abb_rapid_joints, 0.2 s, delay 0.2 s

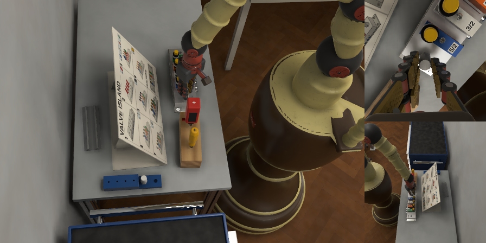R joints 16 9 46 106 0 19 38, 440 -116 86, 1 0 -100, -81 -59 0, 20. Torso joints 313. Base. Camera 616 617 1280, -11 -45 -89, -99 10 7
MoveAbsJ [15.8,8.9,45.7,105.7,-0.3,19.1,38.5], vmax, fine, tool0;
g_MoveTo 19.7;
Set_torso [313.3];
Set_base [0.0,0.0,0.0];

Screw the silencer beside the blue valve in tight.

MoveAbsJ [15.8,9.1,45.6,105.5,-0.3,19.3,55.8], vmax, fine, tool0;
g_MoveTo 34.9;
